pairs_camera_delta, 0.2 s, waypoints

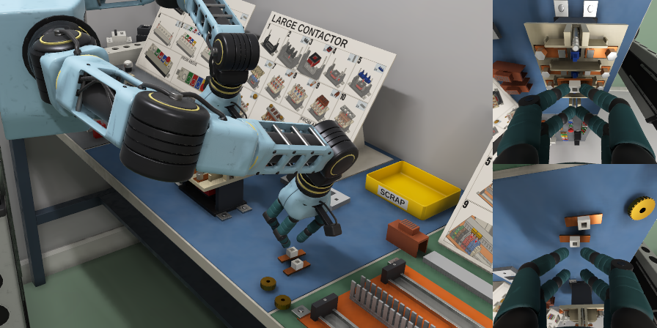R 76 118 1130, -23 64 73, -86 22 -46, 15, tips 19 -16 131, 19 16 131, -19 16 131, -19 -15 131. L -77 -53 1275, -27 65 71, -80 26 -54, 11, tips 19 13 131, 19 -14 131, -19 -5 128, -19 8 128. Base. Camera 681, 3 -88 -47

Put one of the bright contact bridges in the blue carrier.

R: position x=-1 y=+0 z=+0 grip=+1 thumb thumb_x=+0 thumb_y=+0 thumb_z=+0 index index_x=+0 index_y=-1 index_z=+0 middle middle_x=+0 middle_y=+0 middle_z=+0 ring ring_x=+0 ring_y=+0 ring_z=+0 | L: position x=+0 y=+4 z=+2 rotation rx=+0.1 ry=-0.3 rz=+0.5 grip=-11 thumb thumb_x=+0 thumb_y=-7 thumb_z=-2 index index_x=+0 index_y=+12 index_z=-4 middle middle_x=+0 middle_y=+4 middle_z=-2 ring ring_x=+0 ring_y=-3 ring_z=-2 | base forward=+0 left=+0 turn_left=+0.0
